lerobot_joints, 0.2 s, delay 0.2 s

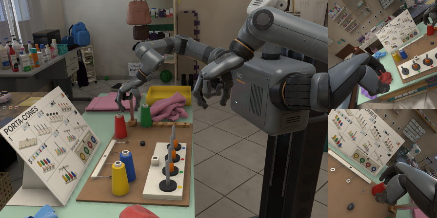R joints 65 90 -51 118 -113 80 -110, 527 -254 168, 1 0 -100, 92 -39 2, 38, tips 17 20 123, 26 74 125, 6 74 124, -13 40 67. L joints 100 117 -64 127 -67 75 -156, 390 218 341, 0 0 -100, -97 24 0, 34, tips 17 -21 124, 26 -72 124, 6 -73 125, -13 -40 66. Torso joints 560. Camera 749 888 623, -29 -88 -37, -95 32 -3
{"right_j1.pos": 64.5, "right_j2.pos": 89.9, "right_j3.pos": -51.2, "right_j4.pos": 118.0, "right_j5.pos": -112.6, "right_j6.pos": 80.0, "right_j7.pos": -110.0, "right_grip.pos": 39, "right_thumb_x.pos": 16.6, "right_thumb_y.pos": 19.8, "right_thumb_z.pos": 123.5, "right_index_x.pos": 26.0, "right_index_y.pos": 73.9, "right_index_z.pos": 124.9, "right_middle_x.pos": 5.6, "right_middle_y.pos": 73.9, "right_middle_z.pos": 124.4, "right_ring_x.pos": -13.1, "right_ring_y.pos": 40.5, "right_ring_z.pos": 66.7, "left_j1.pos": 100.0, "left_j2.pos": 117.0, "left_j3.pos": -63.6, "left_j4.pos": 126.8, "left_j5.pos": -67.5, "left_j6.pos": 75.4, "left_j7.pos": -155.7, "left_grip.pos": 36, "left_thumb_x.pos": 16.6, "left_thumb_y.pos": -21.4, "left_thumb_z.pos": 123.5, "left_index_x.pos": 25.8, "left_index_y.pos": -71.8, "left_index_z.pos": 124.4, "left_middle_x.pos": 5.6, "left_middle_y.pos": -72.6, "left_middle_z.pos": 125.1, "left_ring_x.pos": -13.1, "left_ring_y.pos": -40.1, "left_ring_z.pos": 66.3, "t1.pos": 560.2}

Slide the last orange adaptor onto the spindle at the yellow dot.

{"right_j1.pos": 58.5, "right_j2.pos": 97.6, "right_j3.pos": -51.9, "right_j4.pos": 110.2, "right_j5.pos": -110.9, "right_j6.pos": 71.0, "right_j7.pos": -115.6, "right_grip.pos": 40, "right_thumb_x.pos": 16.8, "right_thumb_y.pos": 19.1, "right_thumb_z.pos": 123.5, "right_index_x.pos": 26.0, "right_index_y.pos": 73.9, "right_index_z.pos": 124.9, "right_middle_x.pos": 5.6, "right_middle_y.pos": 74.6, "right_middle_z.pos": 124.4, "right_ring_x.pos": -13.3, "right_ring_y.pos": 40.7, "right_ring_z.pos": 66.1, "left_j1.pos": 99.9, "left_j2.pos": 116.8, "left_j3.pos": -63.6, "left_j4.pos": 126.7, "left_j5.pos": -67.6, "left_j6.pos": 75.4, "left_j7.pos": -155.7, "left_grip.pos": 36, "left_thumb_x.pos": 16.7, "left_thumb_y.pos": -21.3, "left_thumb_z.pos": 123.5, "left_index_x.pos": 26.2, "left_index_y.pos": -71.8, "left_index_z.pos": 124.4, "left_middle_x.pos": 5.6, "left_middle_y.pos": -72.7, "left_middle_z.pos": 125.1, "left_ring_x.pos": -13.3, "left_ring_y.pos": -40.5, "left_ring_z.pos": 66.0, "t1.pos": 560.1}
